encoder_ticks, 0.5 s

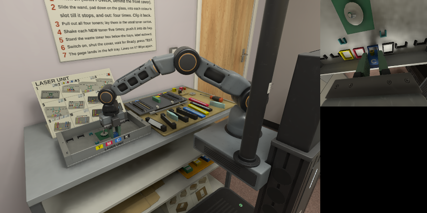R joints -57 52 65 -1 62 56, 383 488 60, 1 0 -100, 2 -100 0, 23. Torso joints 496. Base. Camera -320 710 495, 76 -51 -40, -57 -82 -4
1404,2645,2790,2041,2755,2682,23,496,0,0,2048

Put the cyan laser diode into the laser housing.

1403,2664,2795,2041,2729,2683,16,496,0,0,2048
